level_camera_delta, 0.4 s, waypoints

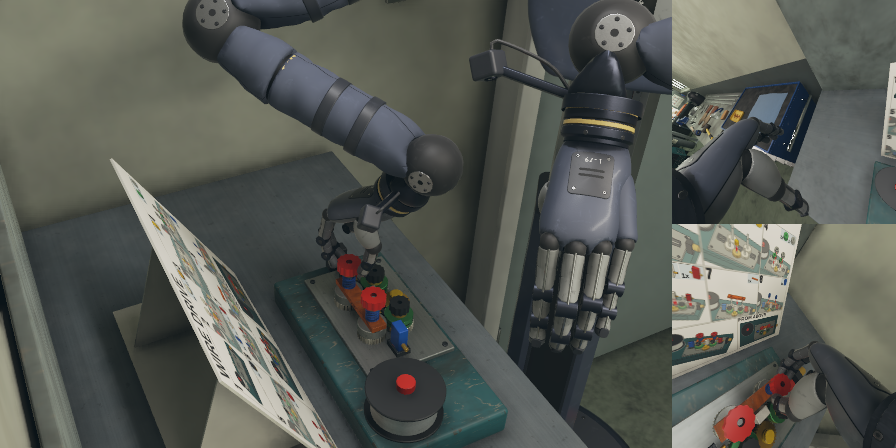R 22 735 844, 0 100 0, -80 0 59, 26, tips 14 27 124, 24 68 125, 6 68 125, -10 40 63, -21 39 57. L 194 501 538, 0 100 0, 26 0 97, 96, tips 15 12 123, 21 -106 124, 4 -106 125, -13 -107 122, -28 -104 102. Camera 1739, 0 62 78, 100 0 0

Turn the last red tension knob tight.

R500500501501603499485t502518495i499491498m500492497r500500495l500500497 L500500501
